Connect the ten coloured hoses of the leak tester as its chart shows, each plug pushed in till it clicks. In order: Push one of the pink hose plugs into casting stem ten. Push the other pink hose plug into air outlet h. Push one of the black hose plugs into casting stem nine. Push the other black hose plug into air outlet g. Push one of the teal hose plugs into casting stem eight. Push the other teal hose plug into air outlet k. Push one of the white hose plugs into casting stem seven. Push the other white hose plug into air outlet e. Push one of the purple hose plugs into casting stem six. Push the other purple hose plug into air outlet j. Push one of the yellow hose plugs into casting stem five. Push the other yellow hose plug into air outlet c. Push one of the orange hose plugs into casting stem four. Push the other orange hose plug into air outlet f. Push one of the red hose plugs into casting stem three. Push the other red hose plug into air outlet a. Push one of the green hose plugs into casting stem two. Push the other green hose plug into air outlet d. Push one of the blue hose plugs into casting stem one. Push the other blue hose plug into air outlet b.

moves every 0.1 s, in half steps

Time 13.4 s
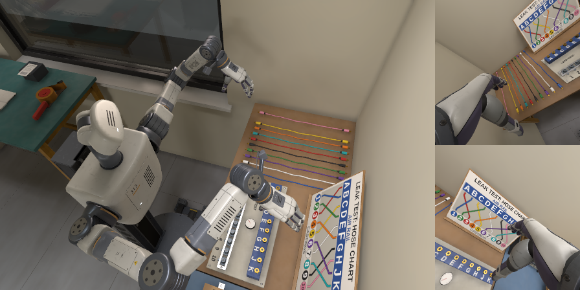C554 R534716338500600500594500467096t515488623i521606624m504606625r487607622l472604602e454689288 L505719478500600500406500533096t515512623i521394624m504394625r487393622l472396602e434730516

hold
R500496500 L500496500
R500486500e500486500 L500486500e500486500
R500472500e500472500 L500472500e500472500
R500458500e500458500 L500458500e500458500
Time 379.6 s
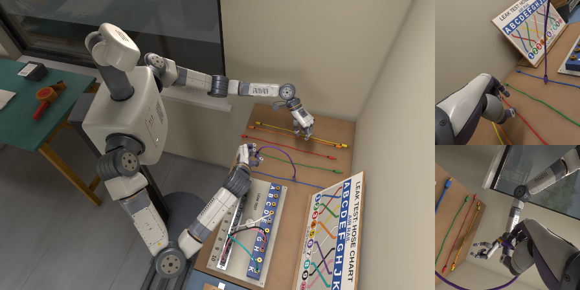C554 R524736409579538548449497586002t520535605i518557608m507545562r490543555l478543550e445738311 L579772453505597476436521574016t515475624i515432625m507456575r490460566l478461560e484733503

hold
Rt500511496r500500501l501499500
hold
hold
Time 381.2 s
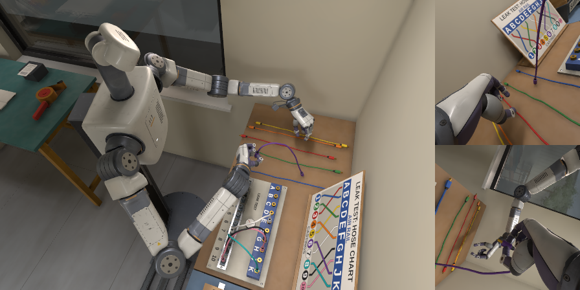C554 R524737409579538548449497586002t519534606i518557608m507545562r490543556l478542550e444738311 L578772453505597476436521574016t515475624i515432625m507456575r490460566l478461560e484734504

hold
L499512480496490499500
L497526458491478498500
L493540435489470498500
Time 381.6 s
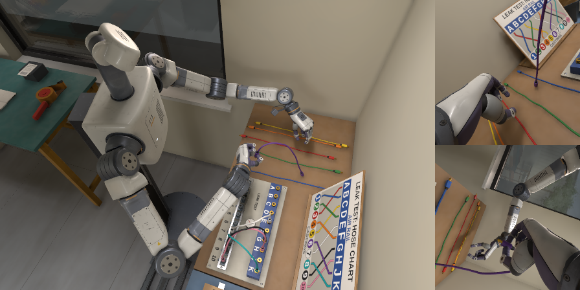C554 R524737409579538548449497586002t519534606i518557608m507545562r490543556l478542550e444738311 L578775448508596474430524567016t515475624i515432625m507456575r490460566l478461560e482736502

R500500500 L493542430489468498500
L493544427489468498500
L494544431490470496500
L496548438493478496500
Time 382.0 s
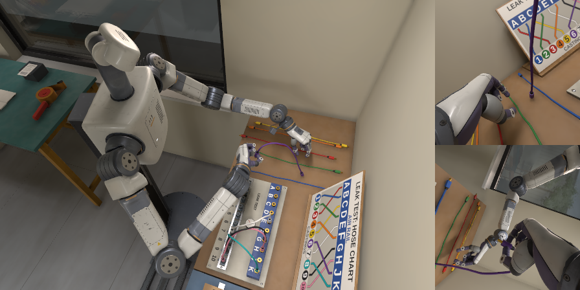C554 R524737409579538548449497586002t519534606i518557608m507545562r490543556l478542550e444738311 L577783434516594469418530549016t515475624i515432625m507456575r490460566l478461560e476744495

L499550446496488499500
L500550452
L500544457
L498532460
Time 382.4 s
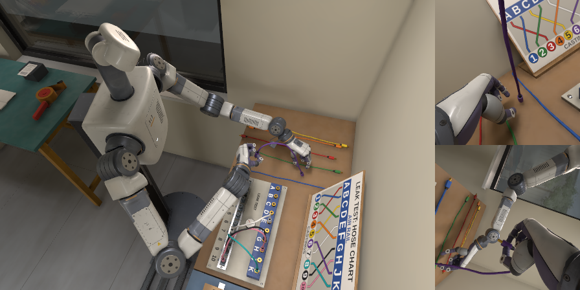C554 R524737409579538548449497586002t519534606i518557608m507545562r490543556l478542550e444738311 L577793425517593468416530546016t515475624i515432625m507456575r490460566l478461560e476747487

L495520463
L494512471
L496508478
L499506489
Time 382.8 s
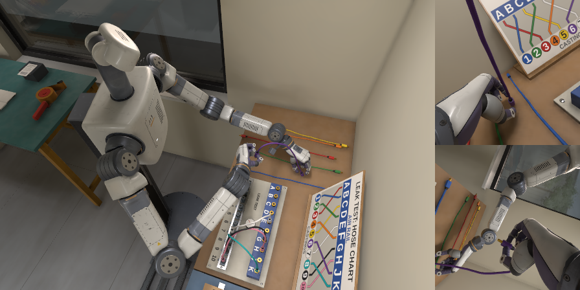C554 R524737409579538548449497586002t519534606i518557608m507545562r490543556l478542550e444738311 L576795419517593468417530546016t515475624i515432625m507456575r490460566l478461560e476747482

hold
hold
L500498500
hold
